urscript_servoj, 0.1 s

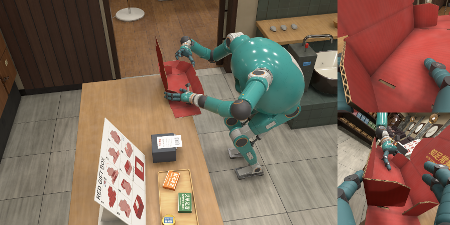R joints 41 46 21 127 117 -67 10, 438 -143 91, 17 98 -5, 76 -10 65, 98, tips 0 -57 146, 12 58 146, -12 57 146. L joints 123 88 -105 133 -38 -22 -157, 544 71 27, 59 -77 -23, -81 -55 -23, 106, tips 0 62 146, 12 -62 146, -12 -61 147. Torso joints 235. Base. Camera 741 1617 1218, -8 -75 -65, -99 14 -4
servoj([0.7239, 0.7958, 0.3690, 2.2155, 2.0424, -1.1646, 0.1707]) # right
rq_move(57) # right
set_thumb([0.000, -0.057, 0.146]) # right
set_index([0.012, 0.058, 0.146]) # right
set_middle([-0.012, 0.057, 0.146]) # right
servoj([2.1536, 1.5428, -1.8398, 2.3227, -0.6616, -0.3782, -2.7402]) # left
rq_move(41) # left
set_thumb([0.000, 0.062, 0.146]) # left
set_index([0.012, -0.062, 0.146]) # left
set_middle([-0.012, -0.061, 0.147]) # left
set_torso([0.235])
set_base([0.000, 0.000, 0.0000])

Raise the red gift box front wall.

servoj([0.6540, 0.7482, 0.4295, 2.2854, 2.0373, -1.2021, 0.0162]) # right
rq_move(70) # right
set_thumb([0.000, -0.051, 0.146]) # right
servoj([2.1601, 1.5388, -1.8610, 2.3196, -0.6594, -0.3710, -2.7739]) # left
set_thumb([0.000, 0.064, 0.145]) # left
set_index([0.012, -0.055, 0.147]) # left
